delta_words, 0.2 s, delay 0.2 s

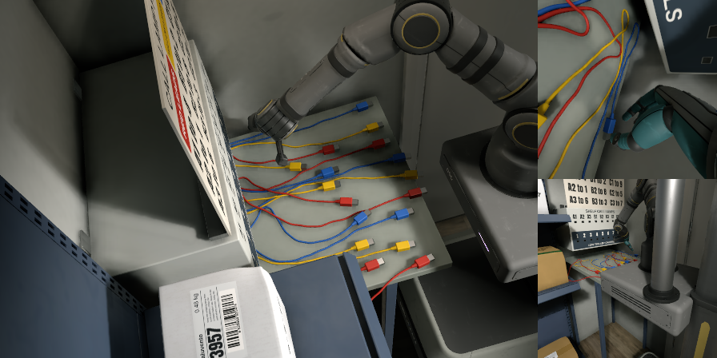R -152 986 756, 35 82 45, -90 16 42, 14, tips 13 20 105, 12 58 105, 6 36 62. Base. Camera 1883, -14 84 53, 99 17 0

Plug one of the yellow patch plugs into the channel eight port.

R left 15 down 13 away 19 tipaway 10 cw 18 tipleft 10 close 1t501500500i500499500m499500500 B500500500
